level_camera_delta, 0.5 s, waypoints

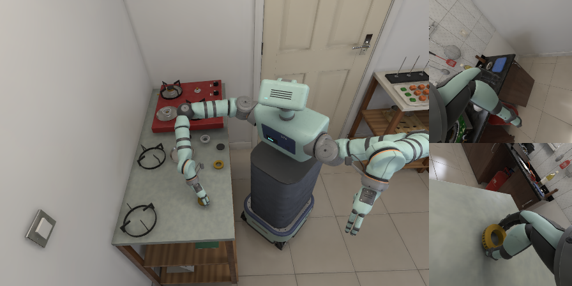R -161 1101 636, 0 100 0, 50 0 -86, 48, tips 13 9 104, 20 71 105, 5 69 105. L 345 733 343, 0 100 0, 49 0 87, 81, tips 13 10 103, 18 -89 104, 3 -90 105. Base. Camera 1118, -7 73 68, 100 9 0

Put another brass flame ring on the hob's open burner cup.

R476469535500511500485t502526495i499486499m500487497 L500500500500500500500 B500500500
